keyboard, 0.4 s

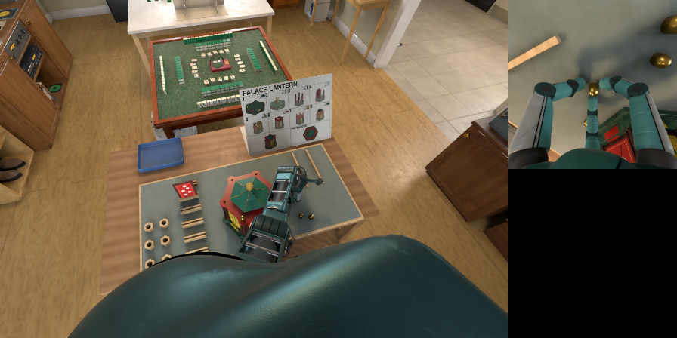R 152 867 442, 0 100 1, -62 0 -79, 26, tips 0 -21 152, 19 11 151, -19 11 151. Base. Head -37 57. Camera 893, 0 84 54, 100 0 0

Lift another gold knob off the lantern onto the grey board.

> r40 s4 k1 e2 x1 thumb 0 5 0 index -4 -2 0 middle 4 -2 0
